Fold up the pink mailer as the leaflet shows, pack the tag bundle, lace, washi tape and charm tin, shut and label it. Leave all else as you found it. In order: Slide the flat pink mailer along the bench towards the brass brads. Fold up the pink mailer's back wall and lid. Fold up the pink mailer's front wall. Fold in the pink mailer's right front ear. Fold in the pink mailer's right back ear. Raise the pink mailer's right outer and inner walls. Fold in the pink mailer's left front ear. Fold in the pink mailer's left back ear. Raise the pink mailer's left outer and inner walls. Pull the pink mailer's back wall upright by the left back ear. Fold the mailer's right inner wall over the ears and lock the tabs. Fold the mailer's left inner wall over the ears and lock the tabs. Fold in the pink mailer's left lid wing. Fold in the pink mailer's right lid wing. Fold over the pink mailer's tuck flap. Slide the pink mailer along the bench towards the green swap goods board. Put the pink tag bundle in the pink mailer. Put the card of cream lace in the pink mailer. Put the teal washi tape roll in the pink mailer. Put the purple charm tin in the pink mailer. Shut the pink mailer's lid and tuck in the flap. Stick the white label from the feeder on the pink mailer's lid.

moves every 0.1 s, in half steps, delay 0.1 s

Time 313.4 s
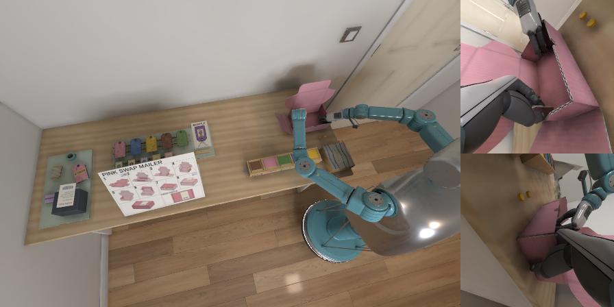C566 R655783440487585552402495482008t512541624i519560622m504567624e751728401 L605777436478594527423500437004t515465624i521447626m504445626e595739340

Lt501493498i500504498m500501499
Lt502480493i499511495m500504497
Lt503469487i498517491m501508495
Lt504469485i498518490m501510494
L500506504500496500500i498520489m501511494
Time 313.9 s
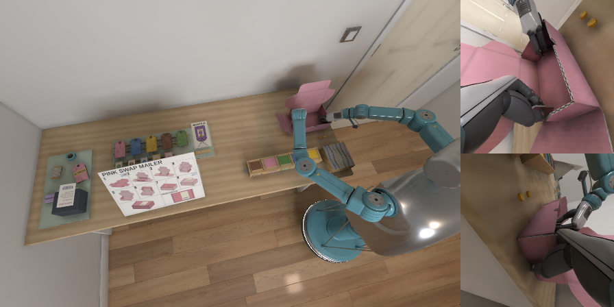C566 R655783440487585552402495482008t512541624i519560622m504567624e751728401 L605777437478594527423500437000t515461624i521450625m504447625e595739341

L501506505500492500500e494496494
L503506506500486500500t504471486
L506508506499482502500
L506508506501480503500
L506510506502480501500
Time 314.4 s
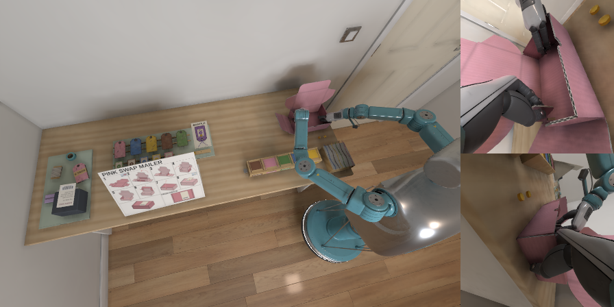C566 R655783440487585552402495482008t512541624i519560622m504567624e751728401 L606777437474593525430500429000t515461623i520450625m505447625e594739340

L505510507500482500500
L504514505497484501500
L503522502497490501500
L504534498
L505540496
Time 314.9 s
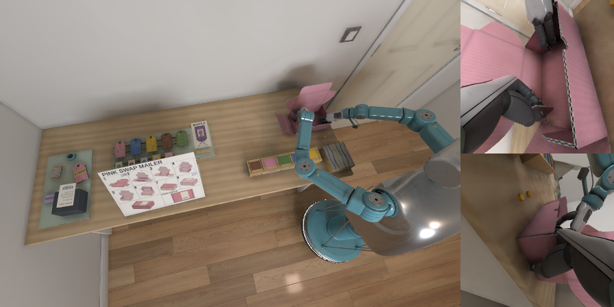C566 R655783440487585552402495482008t512541623i519560622m504567624e751728401 L607778437471593523440501420000t515461623i520450624m505448624e594740339

L503544495
L502544497t505470485i499519490m499509496
L502544497494500499500
L499542497
hold
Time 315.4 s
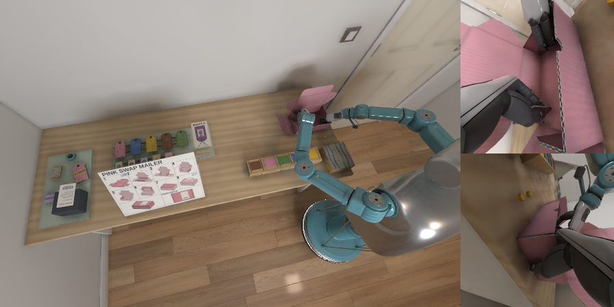C566 R655783440487585552402495483007t512541623i519561622m504567624e751728401 L608779437470592525440502420000t511461623i520450624m503448624e594741338

hold
R503522502t504508497
R499502502t505514495i501500502m500498500
R494496506505500496500t504516494i501497500m500497499
R492494509513498501500t503514494i501495499
R491492511519498504500i500494498
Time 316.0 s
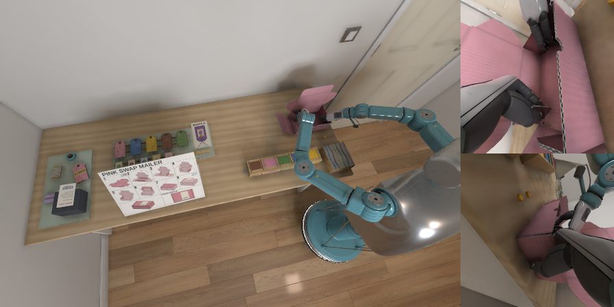C566 R655782441489585552401498483006t515544623i520563624m504566624e750727401 L608780437470592525440502420000t511461623i520450625m503448624e594741338

R490490513520498505500t500514494m500498500
R490488513520498505500
R489488515520496505500
R489488515520496505500t498515494
R489488512519496506500
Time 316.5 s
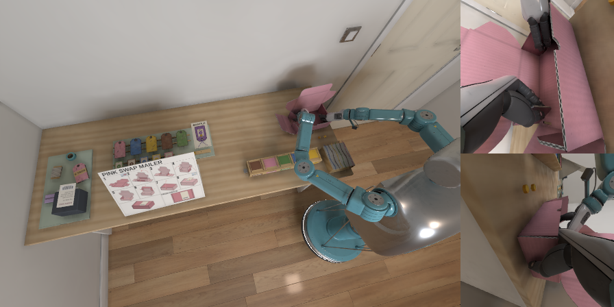C566 R655780443486575565402499481005t517543623i521562623m504565624e752729401 L608779437470592525440502420000t511461623i520450625m503448624e594741338

R488490509513498505500t497515494m500499500
R490494506
Rt496516494
hold
Rt496516493
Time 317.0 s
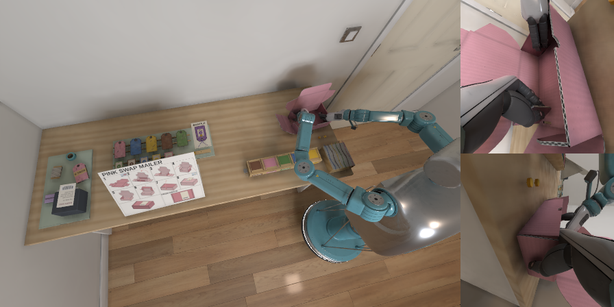C566 R654779445484569571402498480006t517543624i520562623m504565624e753731401 L608779437470592525440502420000t511461623i520450625m503448624e594741338

Rt498524488i500490497m500497499 L499538497
Rt499529484i500486495m500495497 L498532499
Rt499531484i500484494m500493497 L497524501
Rt498530484 L497518501
L498512503
Rm501494498 L498506503
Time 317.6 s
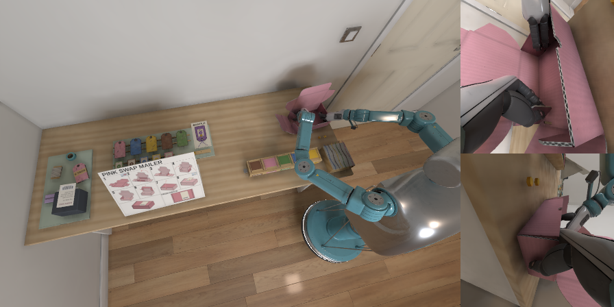C566 R654779445484569571402498480004t516544624i521561623m504564624e753731401 L608779438470593523440501420000t512461623i520450625m503448624e594741339

L498504503
L501504503
L502504501
hold
hold
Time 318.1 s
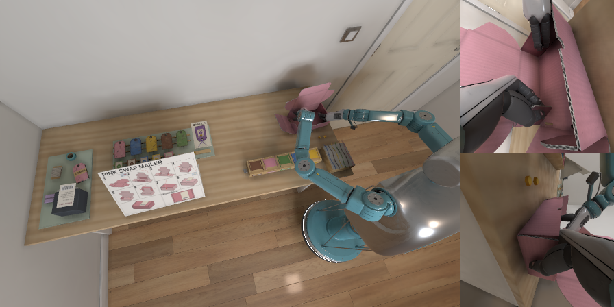C566 R654779445484569571402498480004t516544624i522562623m505564624e753731401 L607779438470593522440500420000t513461623i520450625m503449624e595740340

Rt497528485m500494498
R496504500t497526487i499486495m500495499
R496510500
R498514499t496524488i499487496m500496499
R498514499i499488496
R498516499t496523489
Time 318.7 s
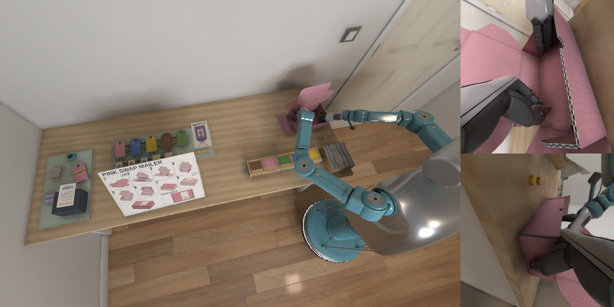C566 R653780445484569571402498480004t515544624i521562624m505564624e752732400 L607779438470593522440500420000t513461623i520450625m503449624e595740340

R498520499t497522489
R499524502
R499528502t499522490
R499532502t506523489i500491497m500496498
R501536503
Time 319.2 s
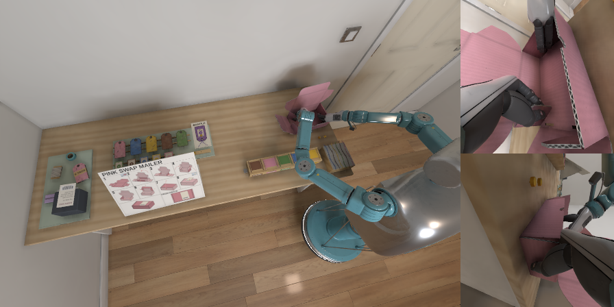C566 R653781445483569570402497480004t511544624i521561624m505564624e752733400 L607779438470593522441500420000t513461623i520449625m503449624e595740340

R500538504
R500540504 Lt505470485i499521489
hold
hold
Rt506520492i500493498m500497499
R500540504t506517493i500495498m500498499
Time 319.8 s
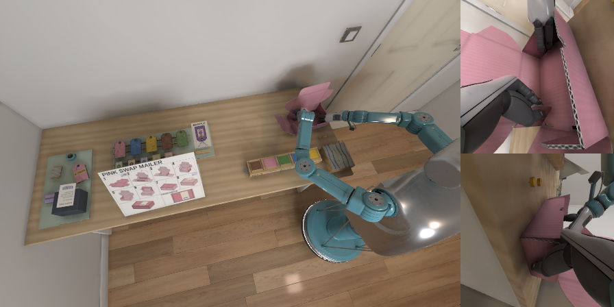C566 R653781445483570570402496480004t511543623i521561624m504564624e752733400 L607779438470593522441500420000t513461623i520449625m503449624e595740340

Rt506516494i500496499m500499500
Rt506515495i500497499
R500540504t506514495i500498499
Rt506513496m500499500
R501540505i500498500
Rt506513496
Ri500499500m500500499 Lt504470486i499521489
Rt506512496
hold
R501536505t506515494i500496499m500499500
R501520503t507525489i499490497m500495499
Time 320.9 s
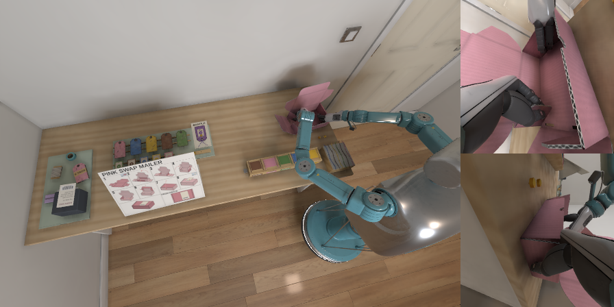C566 R653782445483571569402496480006t511542624i521562624m504564623e752732400 L607779438470593522441500420000t513461623i521449625m503449624e595740340

R500504500508498498500t508532484i499485495m500493498
R497500501499494497500i499485494
R495500501489492496500t508531484i500484494m500492497
R495498504482490495500
R495498504478490494500
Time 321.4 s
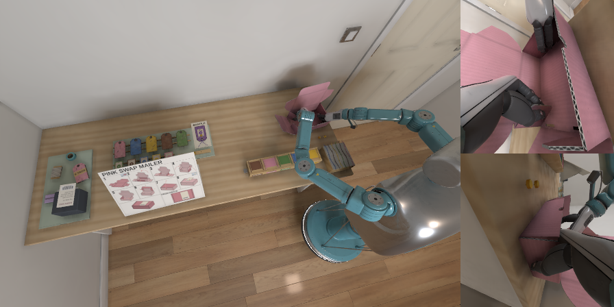C566 R653781445484575564403499478003t511544624i521562624m504563624e751729401 L607779438470593522441500420000t513461623i521449625m503449624e595740340

R495496504476492493500
R494496503478492494500
R493498500485494498500
hold
hold
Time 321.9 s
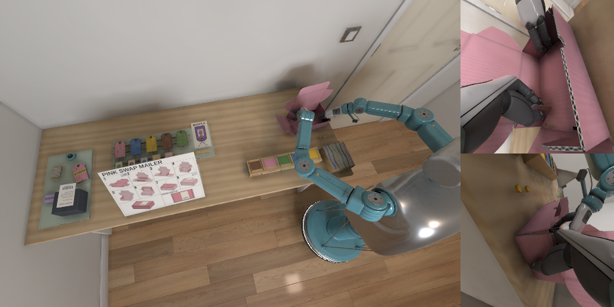C566 R653781445484585550404499472003t512544624i522562625m504563623e746725401 L607779438470593522441500420000t513461623i521449625m503449624e595740340

hold
L504504500t501484494i499511495m501504498
L504496500t501500500i500501500m500501500
L504466500t500501500i500499500m500499500
L504434500t500501500i500499500m500498500
L502426501t500501499i500498499m500497499
Rt505531484i498482493 L500442500t500501500i500497500m500497500
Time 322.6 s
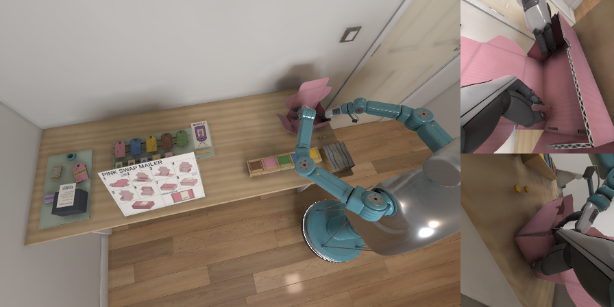C566 R652781445484585550404498472003t513544624i522563625m504563623e746725401 L608772438471593522440500420002t513464624i521448625m503448624e594737340

L500468500t501508500i500489500m500490501
Li500489500m500489501
L500500500t502506500i500491500m501491501
hold
hold
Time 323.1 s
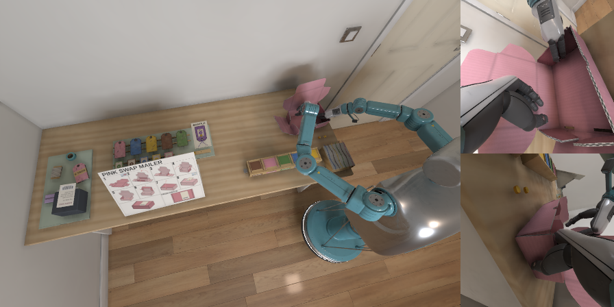C566 R652781445484585550404498472003t511545623i520563625m504564624e746726400 L608764438471593522440500420020t514471624i521437625m503437625e594734341

Lm500499500
hold
L501500498
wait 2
Rt506529485i500481492 L498500499
hold
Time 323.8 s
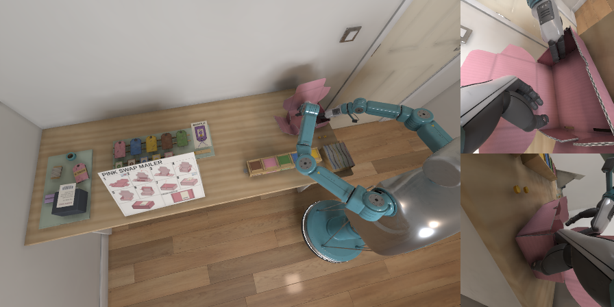C566 R652781445484585550404498472003t511546623i520563625m504564624e746726400 L608763438471593522440500420022t515472624i521435625m504435625e594733341

hold
L523498508499492495500t500497500i500504500m500504500
L547494515495486488500t500496500m500505500
L569490521493480484500i500504500m500505500
L578488524492474482500t500497500i500504500m500505500e543486538
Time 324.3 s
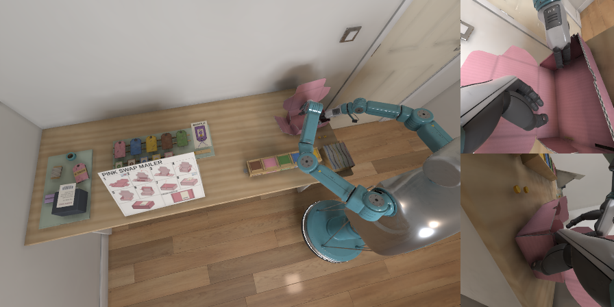C566 R652781445484585550404498472003t511545623i521563625m504564624e746726400 L614763440474595518446501416016t515469624i521438625m504438625e596733343

L585488525491472479500t500497500i500504500m500505500e548484541
L585486525491472479500i500505500m500505500
L585488525490472478500t500497500i500505500m500505500
L585488525491472479500t500497500i500505500m500505500
L579496522491474479500t500497500i500505500m500505500
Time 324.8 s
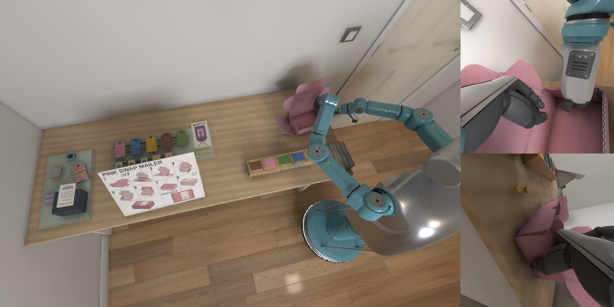C566 R652781445484585550404498472003t511545623i521563625m504564624e746726400 L637759446490599505469502405005t515465624i521445625m504446625e609730354

L570506519492478482500t500497501i500504500
L543518513496486491500t500497501
L518524505t500496500
Rt505529485m501492498 L502520501501500498500t500494500
Lt501491497i500506498m500502499
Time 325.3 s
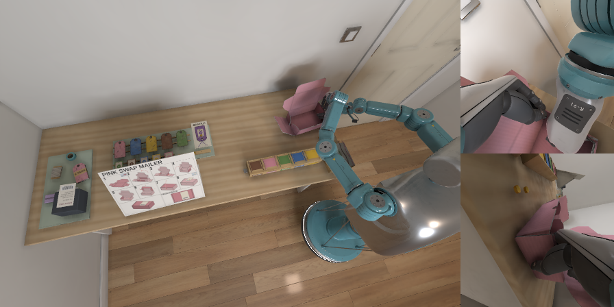C566 R652781445484585550404498472003t511545623i521563625m504564624e746725400 L649762449500600500482500402000t515461625i521449626m504450625e620729359

Lt502481492i499513494m501506497
Lt502482492
Lt502487495i499510496m500503498
L498504499t501496499i500504499m499500500
L498508499t500500499i500502499m500499500
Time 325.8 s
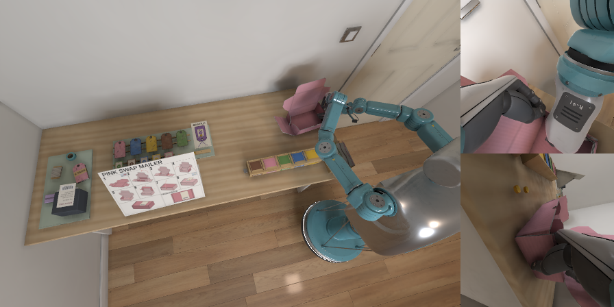C566 R652781445484585550404498472003t511545623i521563625m505564624e746726400 L649763449500600500482500402000t515457624i521449625m504452624e620730359

L500514500i500502499
L500514500
L500514500
L499516502t501492497i499505498m500502499
L499520502t502480492i498513494m500506497
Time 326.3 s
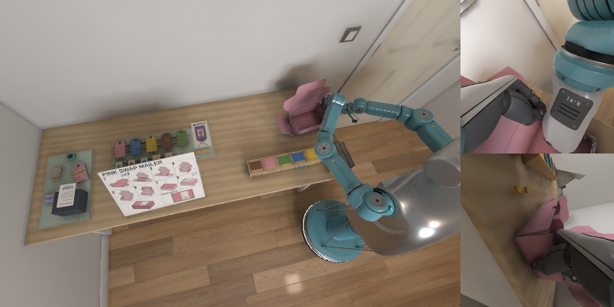C566 R652781445484585550404498472003t511545623i521563625m505564624e746726400 L649765449500600501481501402000t515460623i522449625m504451624e619731358

L499526502t504470485i498520490m501509495
L499532502t504470484i498519490
L498536503i499518490m500507496
L498540503
L497542501
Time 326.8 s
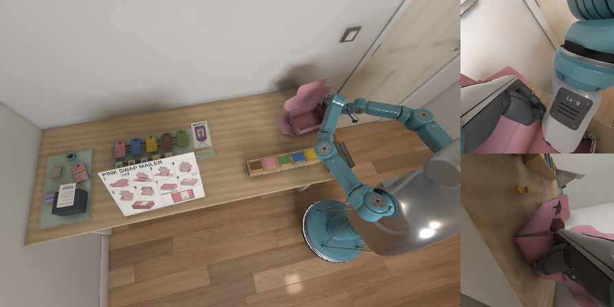C566 R653781445484585550404498472003t511545623i521563625m505564624e746726400 L649765449501600501481501402000t514458623i520452624m506453624e620732358

L496544500i499518491
R497498501498498499500 L496546500t506471486
hold
hold
Li499518490
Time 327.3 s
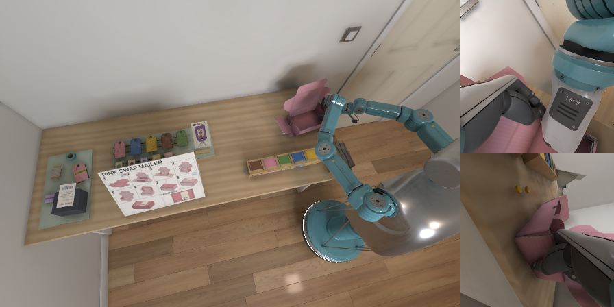C566 R653781445484585550404499472003t511545623i521563625m505564624e745726400 L649766449501600502481502402000t513457622i520453624m504453624e620732358

L496548500
hold
hold
Rt505525487i499483493m500493497
Rt504520491i500487495m500495498
Rt503516493i500489496m500496499
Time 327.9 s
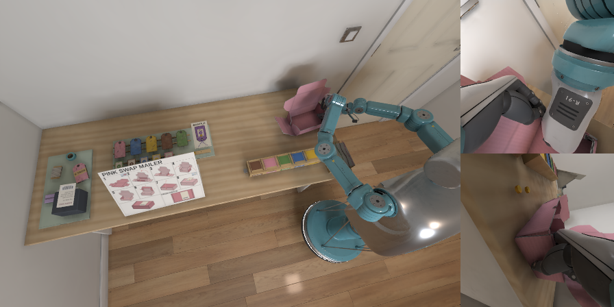C566 R653781445484585550404499472003t511545623i520563625m505564624e745726400 L649766449501600502481502402000t513457623i520453624m504453624e620732358

Rt503514495i500491497m500497500
Rt502512496i499492497m500497500
Rt502510496m500498499
R497500501t502510496i500493497m500498499
Rt502509497i500494498
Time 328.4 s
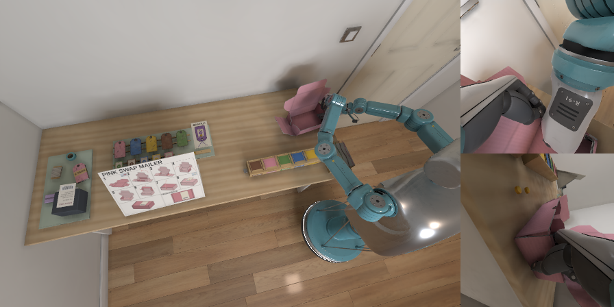C566 R652781445484585550404499471005t510544624i521563624m504565625e745726400 L649766449501600502481502402000t513457623i520453624m504453624e620732358

Rm500499500
hold
Rt502509497i500495498 L496548500
hold
L496550500
Rt503508497
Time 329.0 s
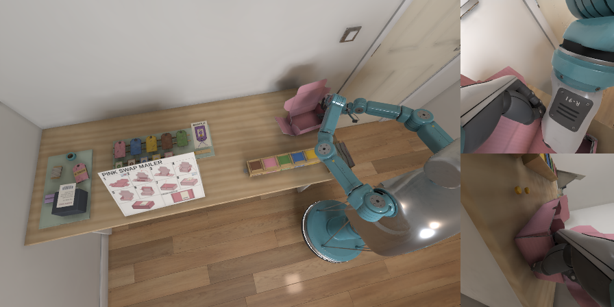C566 R652781445484585550404499471006t510544624i521563624m504565625e745726400 L649766449501600502481502402000t513457623i520453624m504453624e620732358

L496552500
hold
L496554500
hold
hold
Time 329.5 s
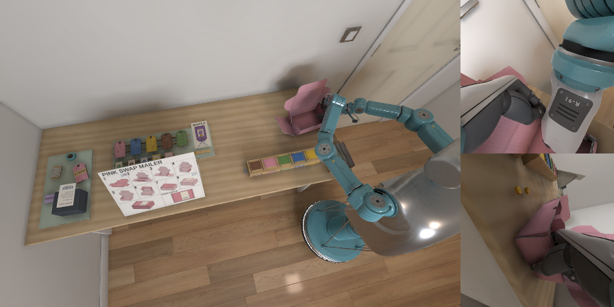C566 R653781445484585550404499471006t511543624i521563624m504565625e745726400 L650766449501600503481503402000t513457623i520453624m504453624e620732358

hold
hold
R499500502t503515495i499492498m500496499 L494548499t506475488i499513493m501504497
R500498500t504523490i499487495m500494497 L496540500t504496498i501493501m499488502
Ri499486495 L496530500497500501500t503522502i501475502m500475503
Rm500493497 L498520499t502531502i501468502m500472502
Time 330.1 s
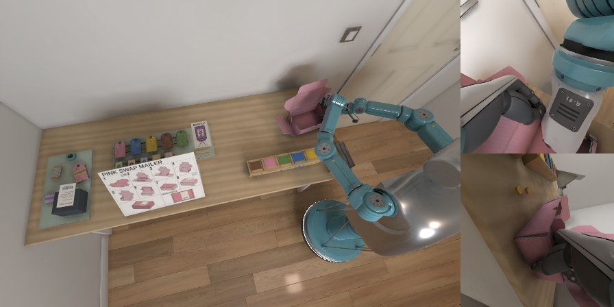C566 R653781445484585549404499471004t511545624i521563624m504565625e746726400 L650766449501600502481502402000t513457622i521451624m504448624e620732358

Rt505522490m500494498 L500506500500500500500t502536502m500475501
L501492503503500499500t500521500i499475500m501478502
Rt504523489 L502470501t500511499i499489499m501478500
R500502500 L504454498t500509500i500496500m501481500
R489504496498502499500 L503452499t501508500i500502500m500494500
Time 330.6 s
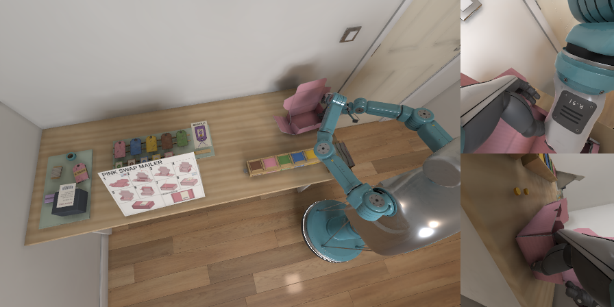C566 R652780444484585550404498471004t511545623i521563624m504565625e746725401 L649762449501600503481503402057t514487624i521415625m505415625e619732358

R471504486498504499500 L493462496t501505500m499504500
R457502475498506499500e460486493 L459474479504508498500t502503500m499508501
R446500469500508500500 L420482459507516495500t501498500
R443500467501508498500 L396486448510518494500t500496500
R443502467500508500500 L395486447510520494500
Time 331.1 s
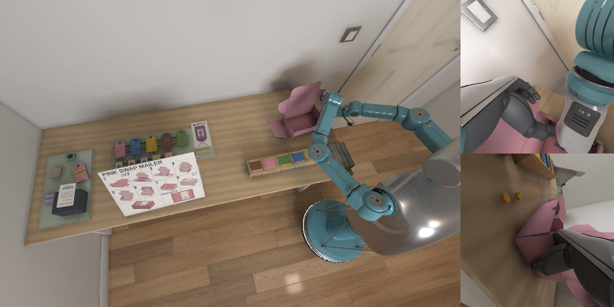C566 R643781439486586550403498476004t510545623i521563624m504565625e739723399 L639754444504600507474507404060t516492624i521418625m504417625e611731355

R445502466500508500500 L398486448510520494500e424512436
R447502463500508500500 L398486448510520494500e433506436
R457500455500506500500e468514484 L398484449510520494500e443504439
R470502448500504500500e487528490 L399486447510520494500
R483502444t505521491m501493497e500532496 L400486449510520494500
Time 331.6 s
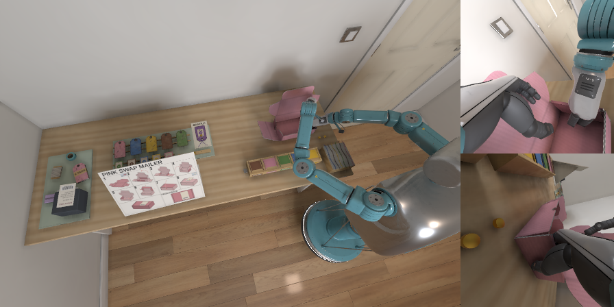C566 R630781429490586550402499482004t510545623i521563624m504565625e727723394 L612749430510598516458519411057t515490624i521418625m504417625e591734338

R490500441500502500500e504524498 L398486448510520494500
R495500449e504522498 L398486449510520494500
R497502461e502524497 L398486449509518496500
R499502478 L398486449509518496500
L405486452509518496500
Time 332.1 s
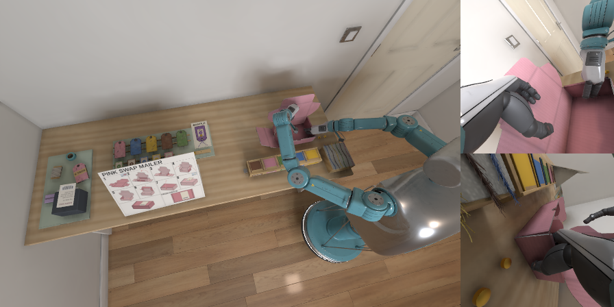C566 R628781416490586551401498483004t511545624i521563624m505564624e727730393 L586745417518596523445529422057t515490624i521418625m504417625e582733327

L441492471506512497500
L478496490
hold
hold
hold
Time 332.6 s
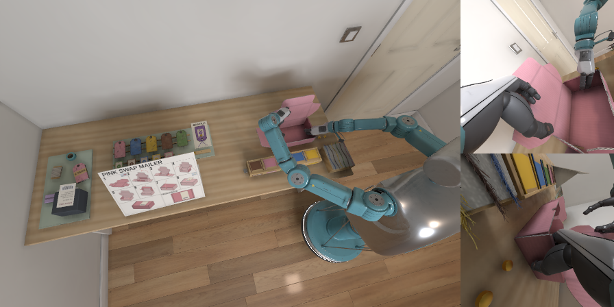C566 R628781416490586551401498483004t511545624i521563624m505564624e727731393 L576744411522594525440534428057t515490624i521418625m504417625e581729326

Rt502511496i500493498m500497499 L502500501500502500500
R500498500t500501500i500499500m500499500
R500496500t500499500i500501500m500501500 L501500498500502500500
R500494500t500499500i500502500m500502500 L501500498500502500500
Rt500499500i500502500m500503500 L500500500503504499500
R500496500t500498500i500503500m500503500
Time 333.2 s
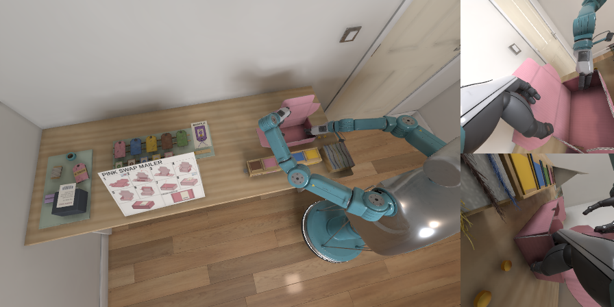C566 R628780416490586550401499483008t511542624i521565624m505566625e727730393 L576743411523594525439534428057t515490624i521418625m504417625e581729327

R500496500500502500500t502486499i500510500m500508500 L500500500501502498500
R500494500t503477500i500516501m500514501 L500500500501502498500
R500494500t503474500i500519501m499518501 L500500500501504498500
R500494500502500501500t502476500i500520500m499519500
R500484496508498502500t502479500i500519500m499519500 L500500500502502501500
